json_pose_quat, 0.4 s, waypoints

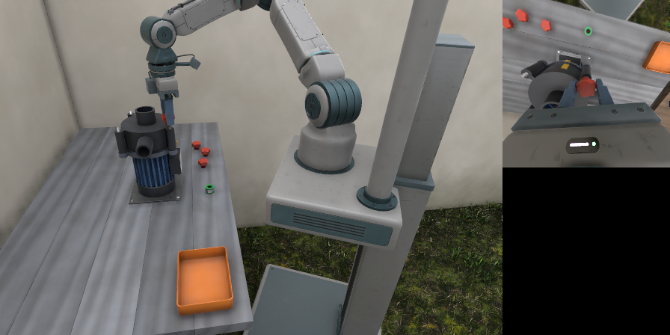R 498 60 1034, 0 1 -100, -68 73 1, 36. Base. Camera 30 814 1401, 24 -82 -52, -96 -29 2
{"arm": {"position": [0.498, 0.060, 1.034], "rotation": [0.002, -0.367, 0.930, 0.004], "gripper": 0.036}, "base": [0.000, 0.000, 0.000]}

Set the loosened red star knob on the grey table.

{"arm": {"position": [0.501, 0.056, 1.047], "rotation": [0.001, -0.332, 0.943, 0.004], "gripper": 0.026}}
